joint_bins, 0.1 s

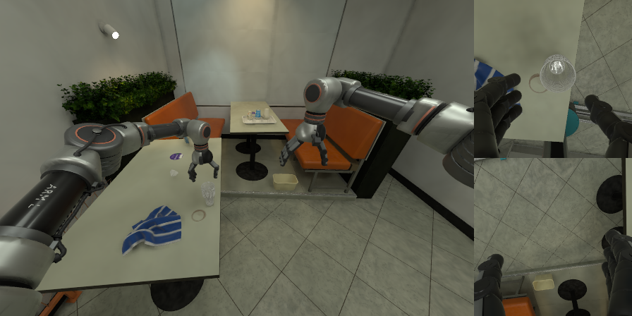R joints 108 25 -98 61 -75 97 126, 650 -167 362, 0 0 -100, 0 100 0, 126, tips 0 -75 145, 23 74 147, 0 74 147, -23 74 147. L joints 101 23 -120 49 -66 78 -59, 713 242 200, 0 2 -100, 19 -98 -2, 82, tips 0 51 145, 23 -49 147, 0 -49 147, -23 -49 147. Torso joints 676. Base. Camera 139 11 677, 84 11 -53, 13 -99 0

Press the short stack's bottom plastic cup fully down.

128 128 128 128 128 128 128 255 128 128 128 128 128 128 128 128 128 128 128 128 134 135 128 141 126 129 133 167 128 128 128 128 128 128 128 128 128 128 128 128 128 128 128 128
